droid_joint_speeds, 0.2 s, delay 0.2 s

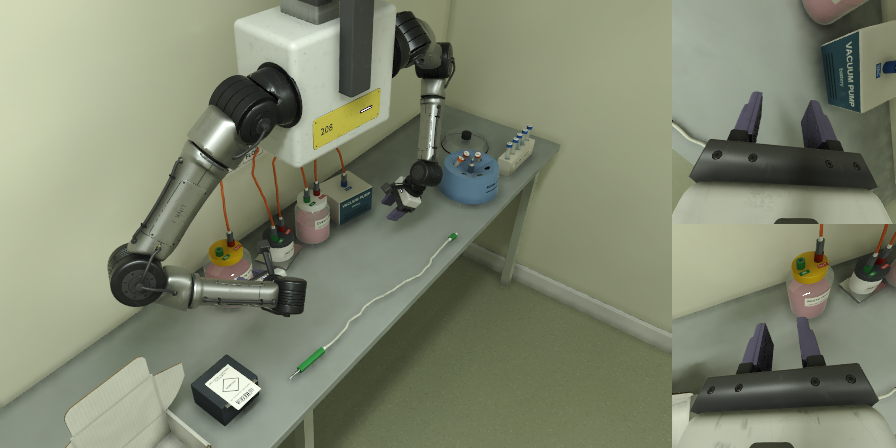R joints -11 49 -56 118 74 -101 61, -5 -233 1063, -90 7 -42, 8 100 0, 32. L joints -39 58 -36 103 60 -50 81, -44 351 939, -46 -31 -83, -82 52 26, 50. Torso joints 681. Base. Camera 862 -844 2086, -54 56 -63, 72 69 1

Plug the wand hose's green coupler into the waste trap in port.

[0.35, 0.25, -0.05, -0.01, 0.27, 0.03, -0.13, 0.66, -0.03, -0.07, 0.28, -0.17, -0.37, 0.17, 0.53, 0.47, -0.002, 0.000, 0.000, 0.00]
